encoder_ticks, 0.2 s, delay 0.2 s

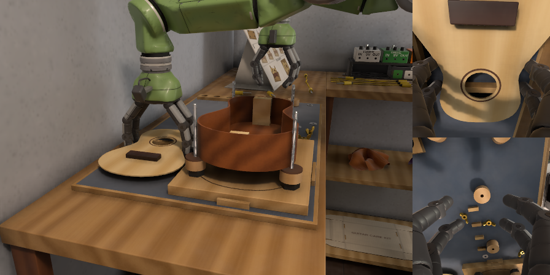R joints 9 -32 77 58 134 128 -47, 439 -252 103, 0 0 -100, -99 12 0, 65, tips 18 -44 147, 18 36 147, -18 34 147, -18 -33 147. L joints -11 35 14 35 32 -102 -137, 623 98 28, 0 0 -100, 100 1 0, 109, tips 18 62 147, 18 -63 147, -18 -63 147, -18 63 147. Torso joints 776. Base. Camera 324 726 293, 28 -90 -34, -95 -30 0
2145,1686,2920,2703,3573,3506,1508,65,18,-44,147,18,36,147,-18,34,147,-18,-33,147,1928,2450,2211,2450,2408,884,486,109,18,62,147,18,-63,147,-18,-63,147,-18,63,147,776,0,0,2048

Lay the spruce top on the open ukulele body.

2145,1686,2920,2703,3573,3506,1508,37,18,-27,147,18,25,147,-18,24,147,-18,-24,147,1929,2451,2211,2450,2408,884,486,94,18,53,148,18,-49,149,-18,-47,149,-18,47,149,776,0,0,2048
